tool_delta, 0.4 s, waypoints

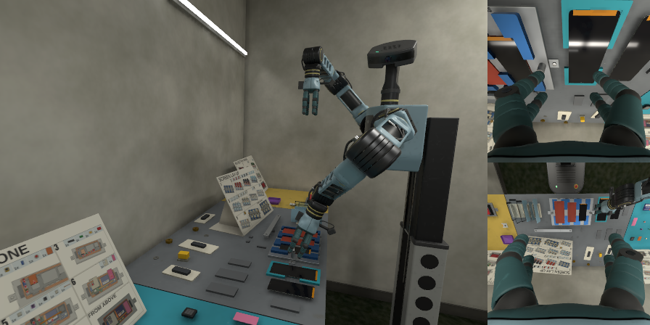R 273 -52 1109, 0 100 0, -31 0 -95, 112, tips 19 -66 131, 19 66 131, -19 66 131, -19 -66 131. L 201 435 898, -35 93 12, -31 1 -95, 69, tips 19 42 131, 19 -43 132, -19 -43 131, -19 43 131. Base. Camera 521, 0 15 99, 100 -2 0

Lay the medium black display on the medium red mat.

R500499500 L538637494499503500501t500500500i500500500m500500500r500500500 B500500500
